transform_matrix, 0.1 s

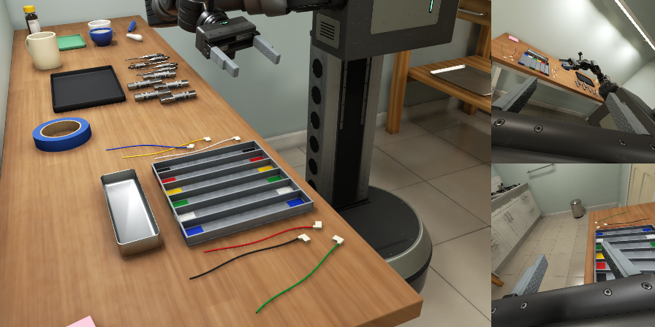R 333 -514 162, 92 23 -32, 24 -97 -3, 86. L 486 44 323, -28 -96 -7, -90 24 36, 110. Camera 1101 -839 436, -80 31 -51, 38 92 -4
right matrix: 0.312 0.235 0.920 0.333 0.050 -0.972 0.231 -0.514 0.949 -0.026 -0.315 0.162; gripper: 0.086
left matrix: 0.329 -0.902 -0.281 0.486 -0.165 0.238 -0.957 0.044 0.930 0.361 -0.070 0.323; gripper: 0.110

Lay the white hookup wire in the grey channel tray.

right matrix: 0.394 0.111 0.912 0.332 -0.028 -0.991 0.132 -0.523 0.918 -0.077 -0.388 0.158
left matrix: 0.329 -0.901 -0.281 0.486 -0.165 0.239 -0.957 0.044 0.930 0.361 -0.070 0.323
